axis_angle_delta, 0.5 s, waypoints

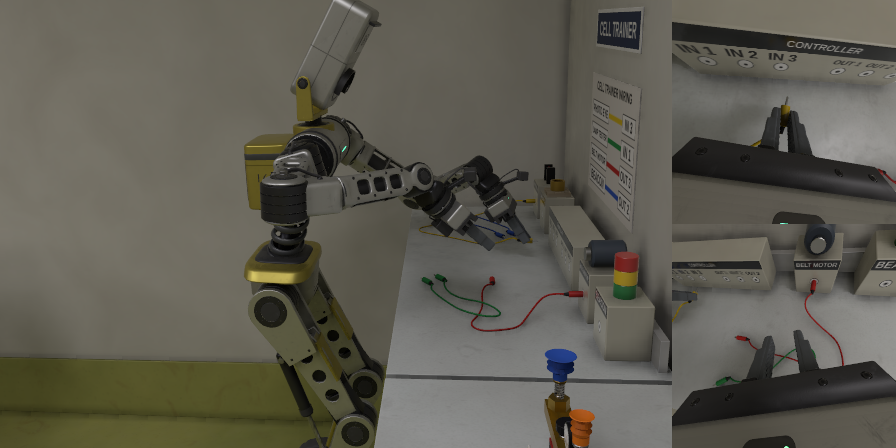R 438 -285 152, 67 25 -69, 34 -94 0, 28. L 558 43 59, 57 -11 -82, -18 -98 0, 12. Base. Camera 353 -1710 600, -15 95 -27, 99 14 -5

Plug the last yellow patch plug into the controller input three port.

right position: 0.0 0.0 0.0
left position: 1.5 0.4 -0.5; rotation: 0.01 0.00 1.00 10.0; gripper: 0.0
base: 0.0 0.0 0.0
